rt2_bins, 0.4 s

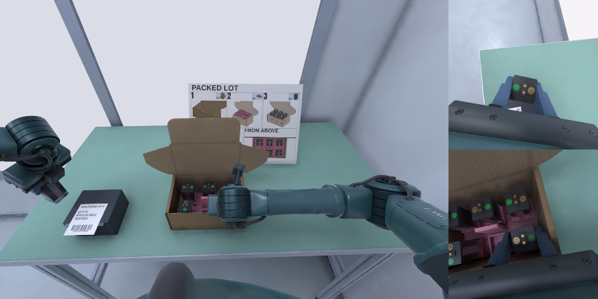R 425 -102 65, 51 -9 -85, -19 -98 -1, 43. L 528 362 167, 26 46 -85, 86 -51 -2, 38. Base. Camera 111 -18 574, 73 -16 -67, -21 -98 0

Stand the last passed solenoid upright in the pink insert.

0 130 121 177 128 129 135 94 113 65 152 128 127 78 255 128 128 128
